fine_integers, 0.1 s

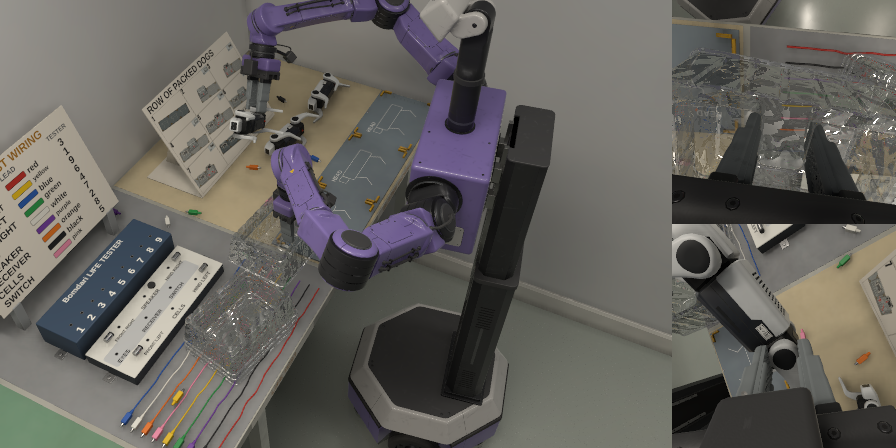R 569 -62 298, -2 54 -84, 89 -38 -26, 27. L 376 223 186, 0 1 -100, 27 96 1, 41. Base. Camera -1 1267 1411, 17 -66 -74, -96 -27 2
56906,-6196,29754,-22351,-13722,-3821,2681,37632,22312,18624,-4286,-31083,-158,4128,0,0,0

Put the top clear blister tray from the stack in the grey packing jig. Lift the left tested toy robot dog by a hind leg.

54796,-5798,34179,-19691,-12577,-5169,1684,35777,14278,16397,-3740,-31225,85,3138,-1,-1,-2
